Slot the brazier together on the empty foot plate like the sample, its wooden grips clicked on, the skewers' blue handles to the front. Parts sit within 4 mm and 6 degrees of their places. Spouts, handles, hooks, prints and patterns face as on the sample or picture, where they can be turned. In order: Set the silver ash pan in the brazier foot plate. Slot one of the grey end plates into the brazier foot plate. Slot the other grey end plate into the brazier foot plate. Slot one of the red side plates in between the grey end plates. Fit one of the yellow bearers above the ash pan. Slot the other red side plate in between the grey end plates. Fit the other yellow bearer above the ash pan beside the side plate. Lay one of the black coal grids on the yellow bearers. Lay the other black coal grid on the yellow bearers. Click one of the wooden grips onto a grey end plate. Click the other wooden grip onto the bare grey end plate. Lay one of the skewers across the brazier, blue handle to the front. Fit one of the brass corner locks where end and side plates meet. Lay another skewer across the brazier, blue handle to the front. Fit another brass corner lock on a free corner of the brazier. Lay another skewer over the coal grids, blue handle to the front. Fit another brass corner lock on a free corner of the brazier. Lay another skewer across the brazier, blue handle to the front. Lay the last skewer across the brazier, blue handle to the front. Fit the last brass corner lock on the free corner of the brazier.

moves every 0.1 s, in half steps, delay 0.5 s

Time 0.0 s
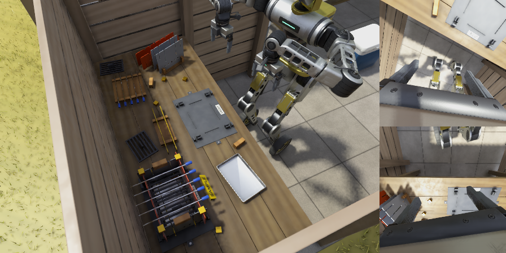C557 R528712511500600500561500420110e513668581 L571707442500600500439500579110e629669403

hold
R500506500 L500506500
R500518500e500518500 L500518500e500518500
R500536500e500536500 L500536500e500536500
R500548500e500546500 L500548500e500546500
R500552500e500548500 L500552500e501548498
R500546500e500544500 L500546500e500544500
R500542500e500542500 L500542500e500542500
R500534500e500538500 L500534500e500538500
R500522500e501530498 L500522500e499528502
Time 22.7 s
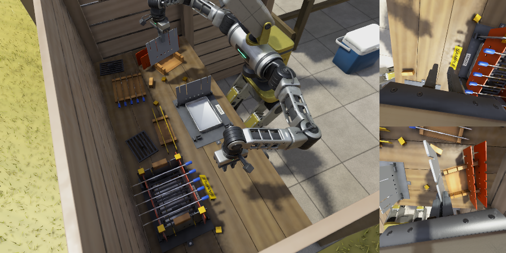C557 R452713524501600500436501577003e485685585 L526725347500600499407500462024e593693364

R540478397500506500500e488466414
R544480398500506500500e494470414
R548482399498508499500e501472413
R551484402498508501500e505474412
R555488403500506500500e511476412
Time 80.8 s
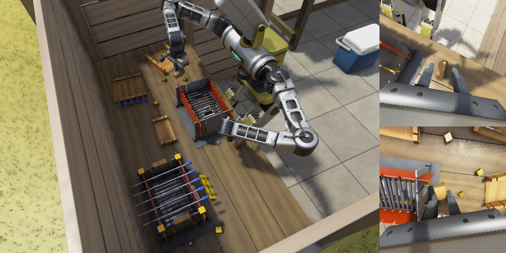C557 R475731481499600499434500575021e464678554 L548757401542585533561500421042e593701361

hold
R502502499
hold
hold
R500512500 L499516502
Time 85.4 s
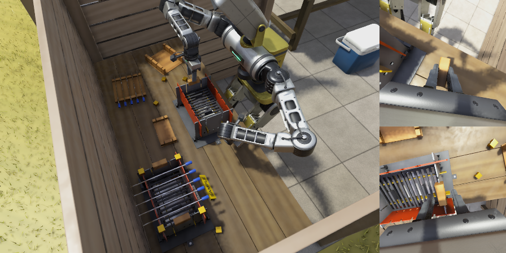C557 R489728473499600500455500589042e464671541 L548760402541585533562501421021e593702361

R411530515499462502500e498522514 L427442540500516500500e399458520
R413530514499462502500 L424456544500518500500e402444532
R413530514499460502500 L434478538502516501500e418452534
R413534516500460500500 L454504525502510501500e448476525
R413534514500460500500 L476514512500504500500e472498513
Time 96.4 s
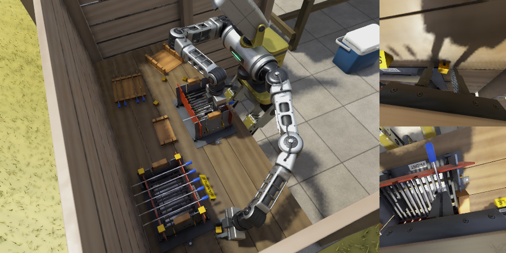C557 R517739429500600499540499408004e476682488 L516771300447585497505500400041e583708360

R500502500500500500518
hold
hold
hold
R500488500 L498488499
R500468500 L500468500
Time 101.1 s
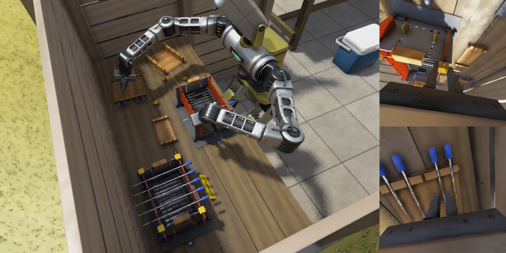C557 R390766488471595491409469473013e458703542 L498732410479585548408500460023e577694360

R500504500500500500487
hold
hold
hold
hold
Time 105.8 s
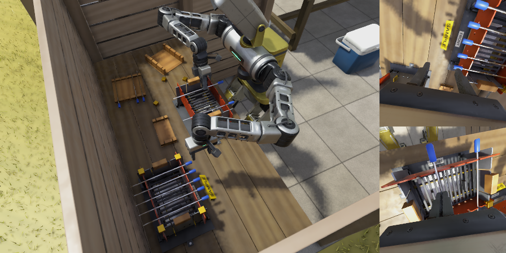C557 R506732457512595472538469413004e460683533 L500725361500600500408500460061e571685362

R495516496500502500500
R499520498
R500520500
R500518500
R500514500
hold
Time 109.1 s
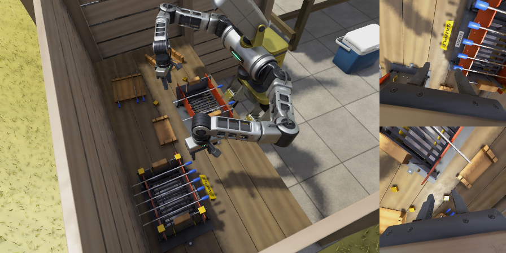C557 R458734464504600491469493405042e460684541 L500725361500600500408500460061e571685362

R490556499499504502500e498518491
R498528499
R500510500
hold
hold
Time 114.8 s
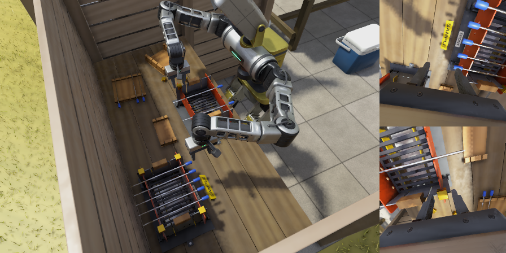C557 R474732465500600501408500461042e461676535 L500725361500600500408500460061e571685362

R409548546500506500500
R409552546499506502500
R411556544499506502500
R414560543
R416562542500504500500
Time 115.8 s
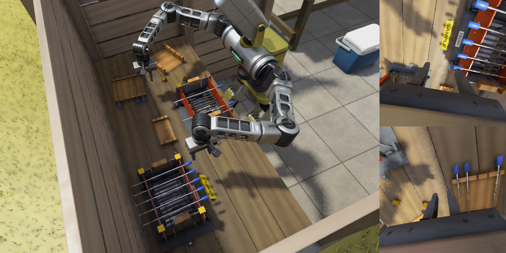C557 R428748488500600500405501469022e461689552 L500725361500600500408500460061e571685362

R498502499
hold
hold
R501512498
R500526500
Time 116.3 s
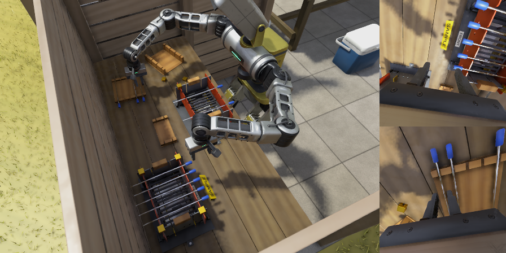C557 R414763495501600500404501472022e460697550 L500725361500600500408500460061e571685362

R500534500498500499500
R500532500
R500524500
R500518500
R500510500
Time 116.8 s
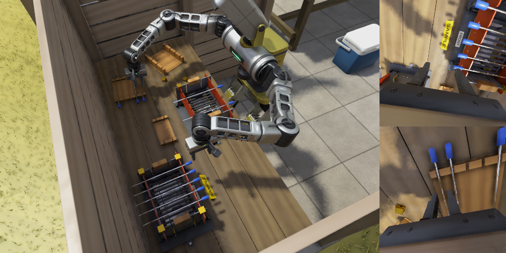C557 R414765495500600500404500472022e460697549 L500725361500600500408500460061e571685362

hold
hold
R500500500500500500478
hold
hold
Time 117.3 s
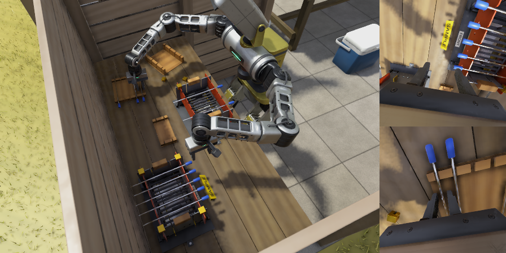C557 R414772495500600499404500472022e459701549 L500725361500600500408500460061e571685362

hold
R500488500
R500468500
R502440501e502466507
R506416500500498500500
R518404495500490500500
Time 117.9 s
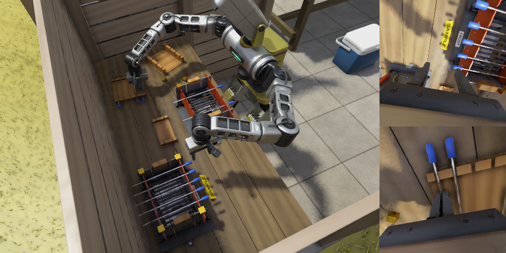C557 R414772495500600499404500472004e459701549 L500725361500600500408500460061e571685362

R534404489500480500500
R550414484502472501500
R562428479500466500500
R566444477501464498500
R566454479501464498500
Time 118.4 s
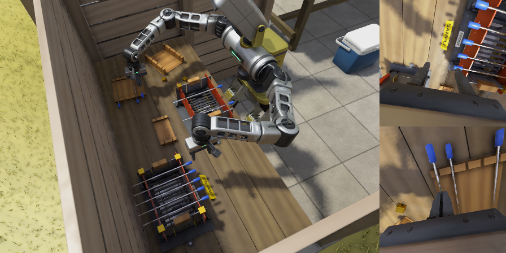C557 R414761495500600499404500471004e460695551 L500725361500600500408500460061e571685362

R568462479501462498500
R568468477500462500500
R566474477500464500500
R566476477501464498500
R568478479501462498500e502482494
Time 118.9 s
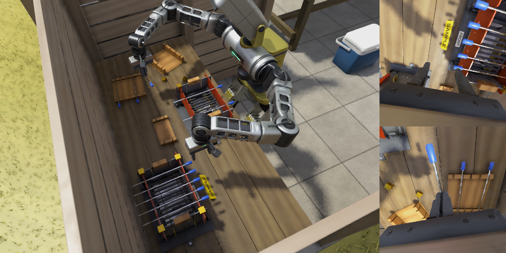C557 R428739491500600499415499447004e462686555 L500725361500600500408500460061e571685362

R568482477500462500500
R568484477500464500500
R566486477501464498500 L500502500
R566488477501462498500
R568490477500462500500
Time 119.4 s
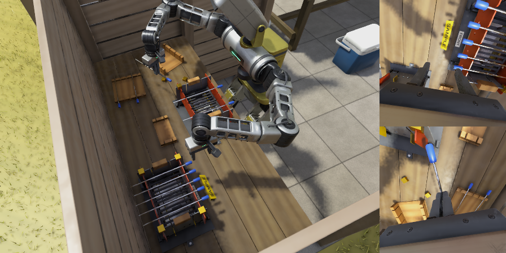C557 R446731484500600500439500421004e463682554 L500725361500600500408500460061e571685362

R568492479498464499500
R566494479498464499500
R566498477501462498500e499486465
R568500477501462498500
R566500479500464500500
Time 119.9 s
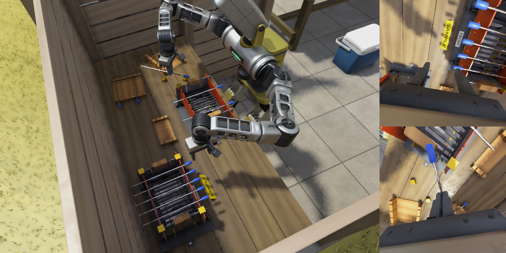C557 R465726478500600500470500405004e462678550 L500725361500600500408500460061e571685362

R566504479500464500500
R568512477500464500500
R568518477500464500500
R552526483500470500500
R530536489501482498500
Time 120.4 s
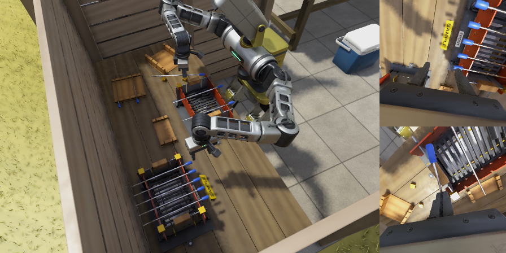C557 R483725472500600500505500400004e462675541 L500725361500600500408500460061e571685362

R511532497
R502516499
R500502500498500499500
hold
hold
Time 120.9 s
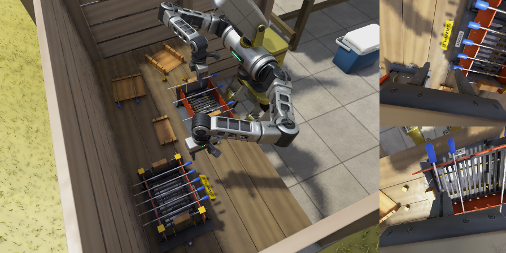C557 R501729466500600500537500407004e462675527 L500725361500600500408500460061e571685362

R500500500
R500502500
R500508500499500502500
R500514500501500504500
R499518502
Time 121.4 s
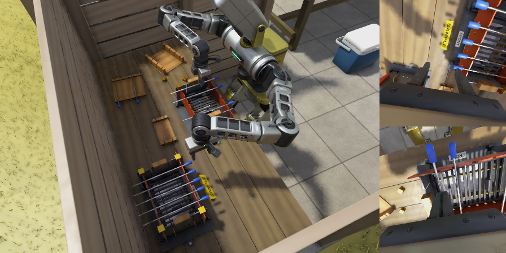C557 R502733466501600500540500408004e462677526 L500725361500600500408500460061e571685362

R500520500e498502499
R500520500
R500516500
R500510500
hold
hold
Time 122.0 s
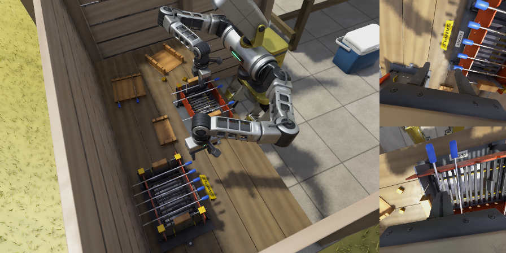C557 R502736466499600500540501408004e461678525 L500725361500600500408500460061e571685362

R500502500500500500518
hold
hold
hold
R500488500
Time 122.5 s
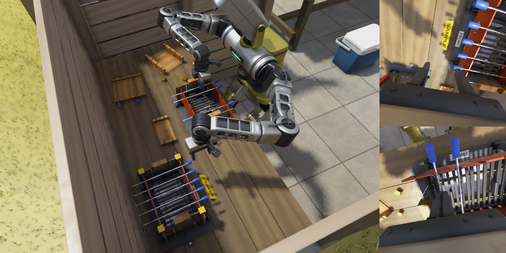C557 R502739466499600500540501408004e461679525 L500725361500600500408500460061e571685362

R500468500
R493446504498504499500
R482430514500508500500
R464440532500514500520
R440468552500524500500
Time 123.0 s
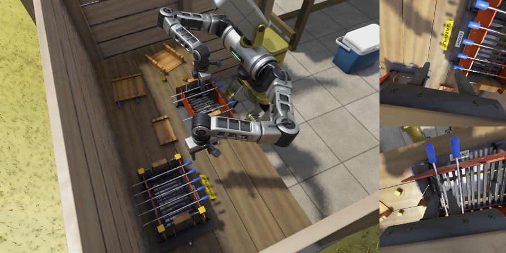C557 R502739466499600500540501408022e461679525 L500725361500600500408500460061e571685362

R422496566500532500500e501512602
R417512571500534500500
R419522569502534501500
R422528568502532501500
R422534566500532500500
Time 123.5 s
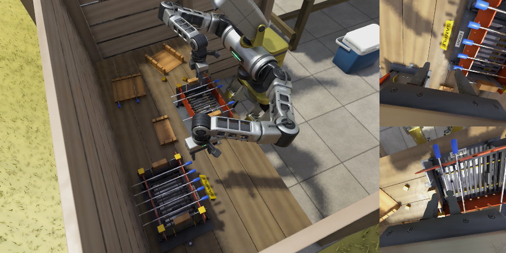C557 R498726469499600500534500406036e462674532 L500725361500600500408500460061e571685362

R422538566500532500500
R424544564502530501500e526530565
R427550561502530501500e527524555
R432558558500528500500
R435566555499526502500
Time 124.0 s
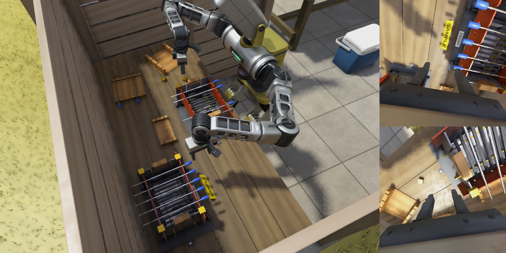C557 R477729488500600500504500400042e464681558 L500725361500600500408500460061e571685362

R444576547499522502500
R457586536500518500500
R471580523502512501500
R487562511
R498538501499502502500
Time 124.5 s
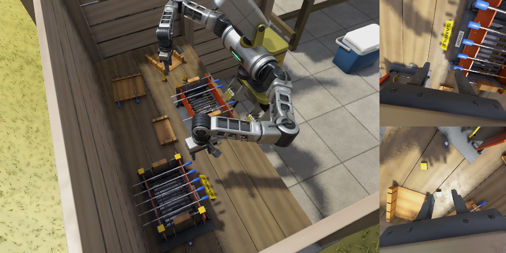C557 R457742505501600500476500403042e471690575 L500725361500600500408500460061e571685362

hold
R500502500
hold
hold
R501510498500496500500
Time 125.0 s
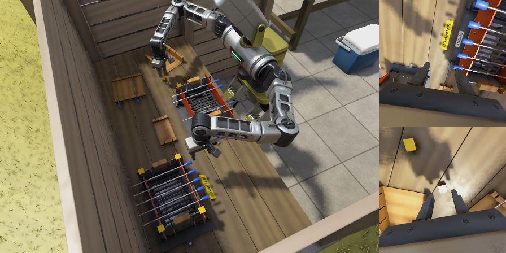C557 R446762514500600501463501407042e473697579 L500725361500600500408500460061e571685362

R501522498498492499500
R498528499
R498526501500498500500
R500520500
R500514500
R500508500
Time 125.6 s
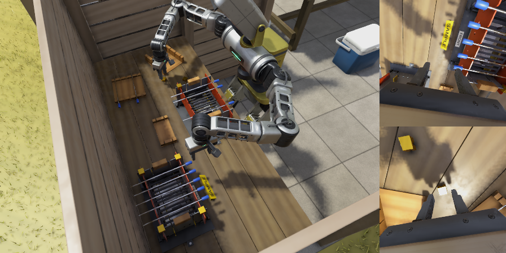C557 R446765514500600500463500407042e473698579 L500725361500600500408500460061e571685362

hold
hold
R502500501500500500460
R502500501500500500460
R500500500500500500460
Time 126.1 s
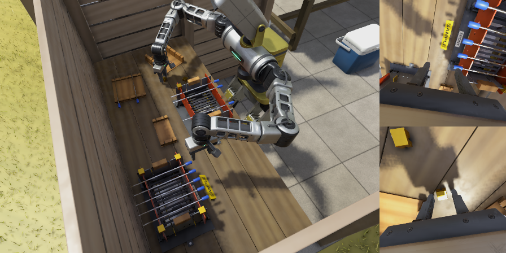C557 R446771513500600500466500406042e473700579 L500725361500600500408500460061e571685362

hold
R500496500
R500478500
R502456499
R519434491500506500500e503476503
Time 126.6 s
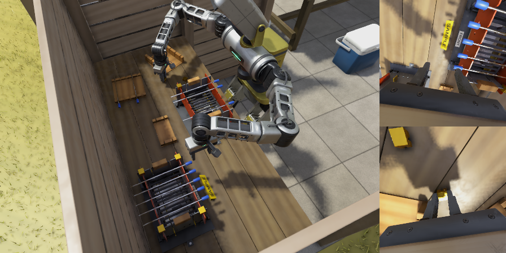C557 R446771514500600500466500406022e473700579 L500725361500600500408500460061e571685362

R541420478500514500500e501470498
R560422469500522500500
R572432464501526498500
R579436459501528498500
R582442458501530498500
R584446457500532500500
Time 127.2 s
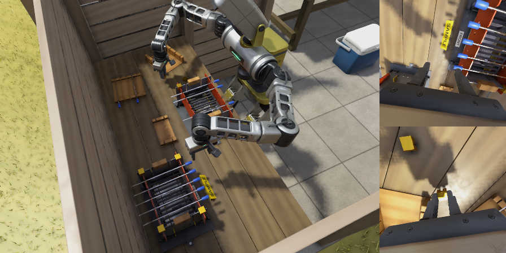C557 R448763513500600500464500407022e474698580 L500725361500600500408500460061e571685362

R584448457500532500500
R587450455501532498500e476454442
R589454454499532498500e481446433
R589458454498532499500e486444424
R591462454500534500500e490440414
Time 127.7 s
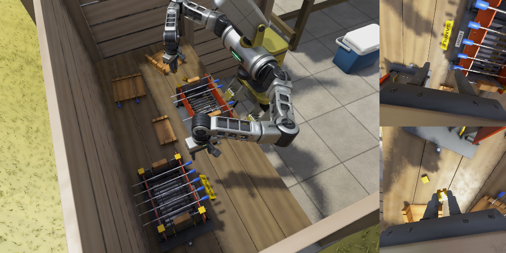C557 R467744503500600500443500418022e471691575 L500725361500600500408500460061e571685362

R592474450499534498500e497442406
R587486453499532498500
R565506466499524498500
R537522479499514498500
R515520492
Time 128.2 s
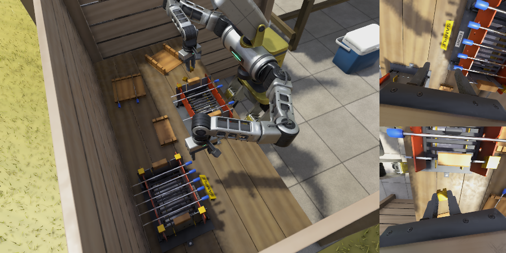C557 R491731491499600500421499438022e465678558 L500725361500600500408500460061e571685362

R503508497500502500500
hold
hold
R500508500498500499500
R500518500
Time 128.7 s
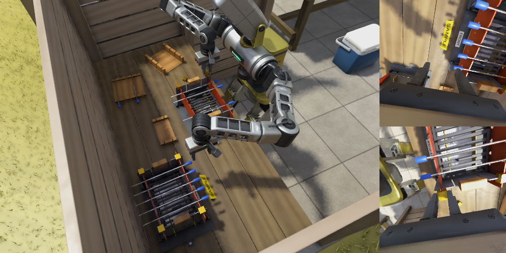C557 R509728481500600500409500458022e465667537 L500725361500600500408500460061e571685362

R500524500498502499500
R500522500
R500512500
hold
hold
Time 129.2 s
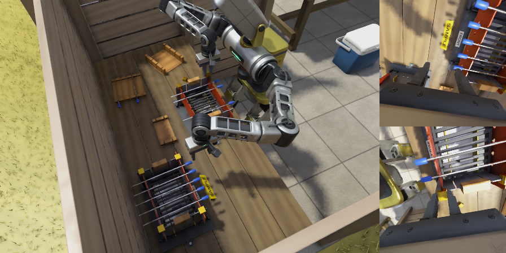C557 R510731481500600500408500460022e465668536 L500725361500600500408500460061e571685362

R500502500500498500520
hold
hold
hold
R500488500
R500466500
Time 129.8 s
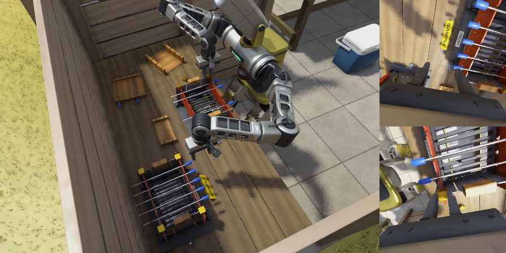C557 R510735481500600499408500461022e464670535 L500725361500600500408500460061e571685362

R474458503500502500480
R433470509
R404488511500504500500e499526572
R391504512e501532566
R389514511500504500500
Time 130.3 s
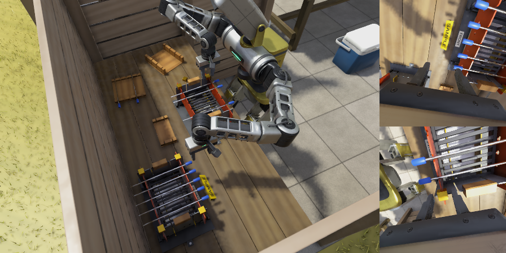C557 R510734481500600499408500460042e464669536 L500725361500600500408500460061e571685362

R389520511
R389524513501504502500
R391528512501504502500
R391530512
R391532512499504502500e498518506
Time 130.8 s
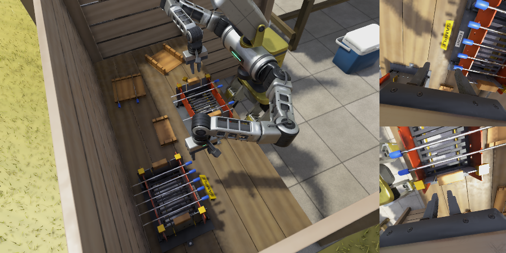C557 R492728483500600499408500462022e464673550 L500725361500600500408500460061e571685362

R392534510
R392536510499504502500
R394538510
R394540509501502502500
R396542509501504502500
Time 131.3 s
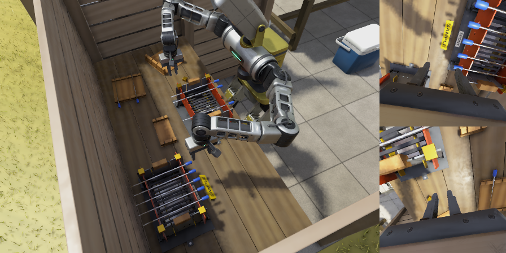C557 R463735486501600499406501465022e464683559 L500725361500600500408500460061e571685362

R398546508
R400552508499502502500
R405558507499502502500
R424558504499502502500
R452552500499502502500
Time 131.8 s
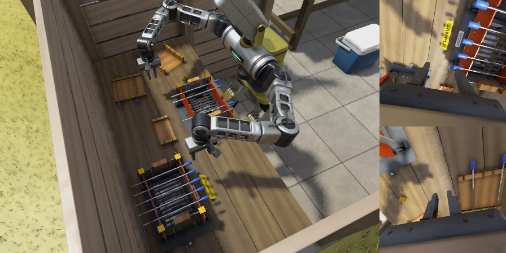C557 R434745490501600499405500468022e462688556 L500725361500600500408500460061e571685362

R476536498
hold
R499504498
hold
hold
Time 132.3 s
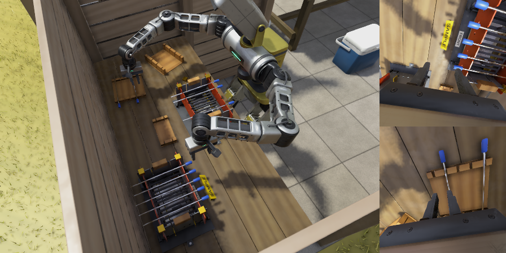C557 R409759493501600500404501471022e459696544 L500725361500600500408500460061e571685362

R501514498
R501528498
R501534498
R500532500
R500526500
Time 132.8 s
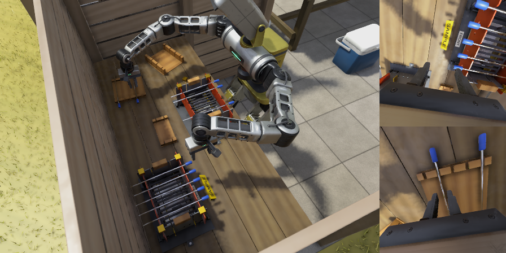C557 R406764493500600500404500471022e458699541 L500725361500600500408500460061e571685362

R500518500
R500508500
R500502500
R500500500500500500478
hold
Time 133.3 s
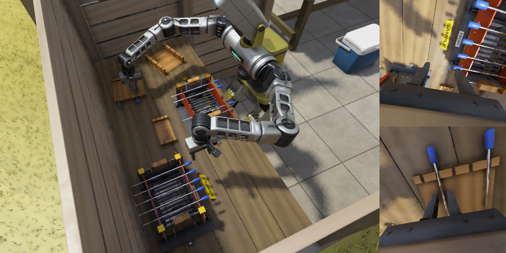C557 R406770492500600500404500471022e458702540 L500725361500600500408500460061e571685362

R500500500
hold
R500496500
R500478500
R500456500e498470506
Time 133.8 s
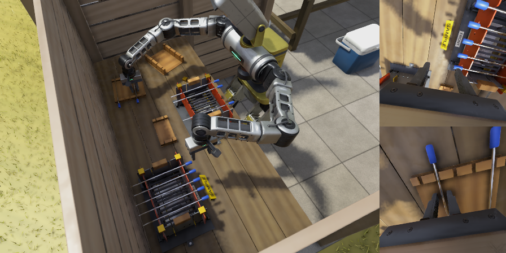C557 R406772493500600500404500471007e458703540 L500725361500600500408500460061e571685362

R505428497500498500500
R514410493500494500500
R531406484500486500500
R550414476500478500500
R567426468501470498500
R576436463501466498500
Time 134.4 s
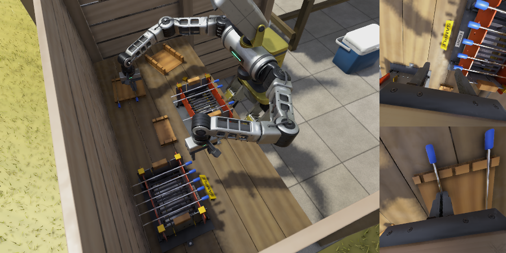C557 R406769492500600500404500471004e458700541 L500725361500600500408500460061e571685362

R579448459501464498500
R581456460500464500500
R584464458500462500500
R584468458501462498500
R582472458501464498500
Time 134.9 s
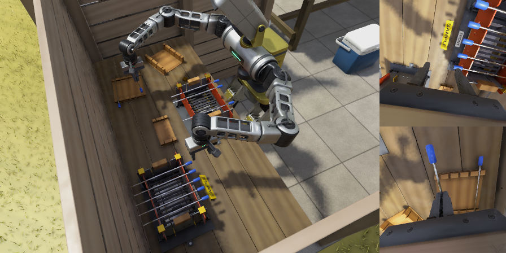C557 R416745487500600499410499456004e459689545 L500725361500600500408500460061e571685362

R581474460500464500500
R584478458500464500500e501482473
R582482458501464498500e502480469
R582484458501462498500
R581488460500462500500
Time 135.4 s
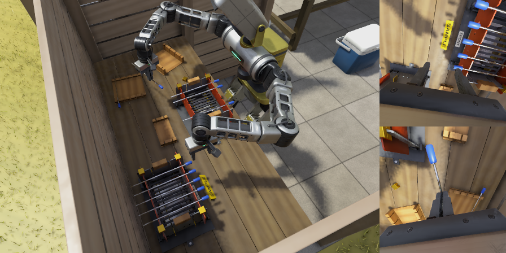C557 R438733476500600500431500428004e460683545 L500725361500600500408500460061e571685362

R583490460498464499500
R582490458498464499500
R582492458500464500500
R584496458501462498500
R583498460501462498500
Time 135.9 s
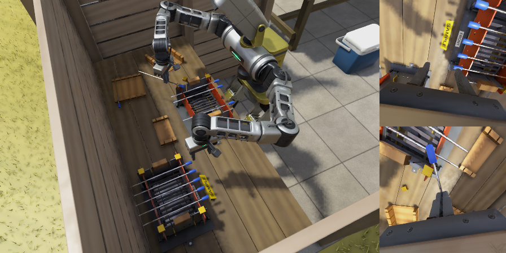C557 R461727465500600500459500409004e461678537 L500725361500600500408500460061e571685362

R581502460500464500500e517490438
R581506460500464500500e522490435
R582508458500464500500
R581516460498464499500
R576524463499466498500
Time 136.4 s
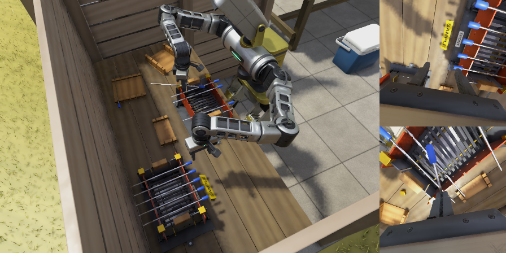C557 R483725454500600500494500400004e462676523 L500725361500600500408500460061e571685362

R555530472501476498500
R531530484500486500500
R512520493
R504508499498498499500
R500500500
